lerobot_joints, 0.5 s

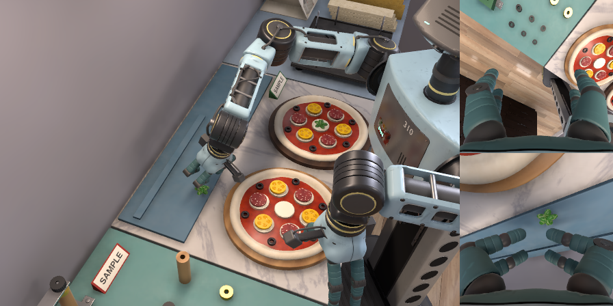R joints 102 17 -103 80 85 -92 29, 552 -102 55, 19 -29 -94, 84 55 1, 24, tips 19 -21 109, 19 20 109, -19 20 109, -19 -20 109. L joints -10 135 27 96 -44 95 -66, 417 318 266, 0 0 -100, 0 -100 0, 112, tips 19 66 131, 19 -66 131, -19 -66 131, -19 66 131. Torso joints 617. Base. Camera 676 659 964, -16 -66 -73, -98 22 2
{"right_j1.pos": 101.9, "right_j2.pos": 17.3, "right_j3.pos": -103.0, "right_j4.pos": 80.4, "right_j5.pos": 84.8, "right_j6.pos": -92.0, "right_j7.pos": 28.9, "right_grip.pos": 22, "right_thumb_x.pos": 18.6, "right_thumb_y.pos": -20.6, "right_thumb_z.pos": 109.3, "right_index_x.pos": 18.6, "right_index_y.pos": 20.1, "right_index_z.pos": 109.0, "right_middle_x.pos": -18.6, "right_middle_y.pos": 19.9, "right_middle_z.pos": 109.0, "right_ring_x.pos": -18.6, "right_ring_y.pos": -20.4, "right_ring_z.pos": 109.0, "left_j1.pos": -10.0, "left_j2.pos": 135.2, "left_j3.pos": 27.4, "left_j4.pos": 96.3, "left_j5.pos": -44.4, "left_j6.pos": 94.9, "left_j7.pos": -66.2, "left_grip.pos": 100, "left_thumb_x.pos": 18.6, "left_thumb_y.pos": 66.1, "left_thumb_z.pos": 131.0, "left_index_x.pos": 18.6, "left_index_y.pos": -66.1, "left_index_z.pos": 131.0, "left_middle_x.pos": -18.6, "left_middle_y.pos": -66.1, "left_middle_z.pos": 131.0, "left_ring_x.pos": -18.6, "left_ring_y.pos": 66.1, "left_ring_z.pos": 131.0, "t1.pos": 617.2, "forward.pos": 0.0, "left.pos": 0.0, "turn_left.pos": 0.0}

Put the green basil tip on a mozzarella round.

{"right_j1.pos": 98.1, "right_j2.pos": 10.5, "right_j3.pos": -104.7, "right_j4.pos": 65.0, "right_j5.pos": 86.7, "right_j6.pos": -93.5, "right_j7.pos": 36.9, "right_grip.pos": 22, "right_thumb_x.pos": 18.6, "right_thumb_y.pos": -20.6, "right_thumb_z.pos": 109.2, "right_index_x.pos": 18.6, "right_index_y.pos": 20.2, "right_index_z.pos": 108.9, "right_middle_x.pos": -18.6, "right_middle_y.pos": 20.2, "right_middle_z.pos": 109.1, "right_ring_x.pos": -18.6, "right_ring_y.pos": -20.7, "right_ring_z.pos": 108.8, "left_j1.pos": -10.0, "left_j2.pos": 135.2, "left_j3.pos": 27.4, "left_j4.pos": 96.2, "left_j5.pos": -44.3, "left_j6.pos": 95.1, "left_j7.pos": -66.3, "left_grip.pos": 100, "left_thumb_x.pos": 18.6, "left_thumb_y.pos": 66.1, "left_thumb_z.pos": 131.0, "left_index_x.pos": 18.6, "left_index_y.pos": -66.1, "left_index_z.pos": 131.0, "left_middle_x.pos": -18.6, "left_middle_y.pos": -66.1, "left_middle_z.pos": 131.0, "left_ring_x.pos": -18.6, "left_ring_y.pos": 66.1, "left_ring_z.pos": 131.0, "t1.pos": 616.7, "forward.pos": 0.0, "left.pos": 0.0, "turn_left.pos": 0.0}
